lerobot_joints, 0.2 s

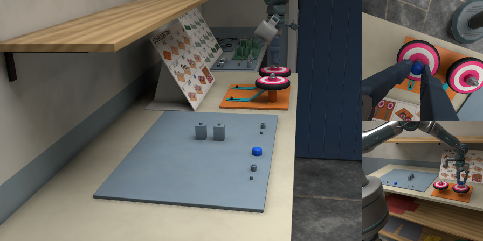R joints 72 63 65 0 52 -52, 253 -669 129, 1 0 -100, 35 94 0, 25. Torso joints 320. Base. Camera 818 1022 536, -10 -93 -34, -99 13 -5
{"j1.pos": 71.7, "j2.pos": 62.6, "j3.pos": 65.1, "j4.pos": 0.4, "j5.pos": 51.8, "j6.pos": -51.6, "grip.pos": 28, "t1.pos": 319.8, "forward.pos": 0.0, "left.pos": 0.0, "turn_left.pos": 0.0}

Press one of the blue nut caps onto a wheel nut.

{"j1.pos": 71.6, "j2.pos": 63.4, "j3.pos": 65.1, "j4.pos": 0.4, "j5.pos": 51.0, "j6.pos": -51.5, "grip.pos": 0, "t1.pos": 319.8, "forward.pos": 0.1, "left.pos": 0.2, "turn_left.pos": 0.0}
